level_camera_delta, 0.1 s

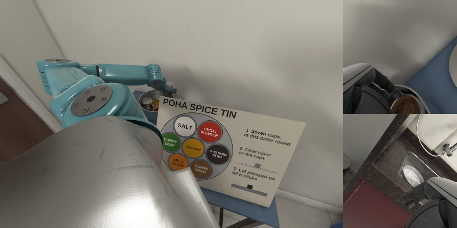R 518 399 -411, 0 100 -1, 90 0 -44, 96, tips 15 -12 123, 21 106 124, 4 106 125. L -20 467 572, 0 100 0, -32 0 -95, 36, tips 15 -10 124, 15 -79 126, 6 -45 62. Base. Head 68 45. Camera 1398, 0 71 71, 100 0 0

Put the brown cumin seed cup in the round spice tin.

R500500500 L500523500500500500485t501489499i501511499m500500500 B500500500
